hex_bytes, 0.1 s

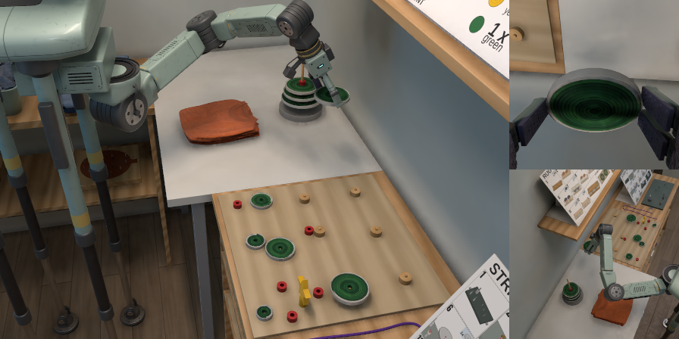R 202 703 1273, 44 89 13, -28 0 96, 94. Base. Camera 1728, 0 60 80, 100 0 0

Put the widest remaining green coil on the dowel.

7DA9177A980E7FC80D4CD800800800
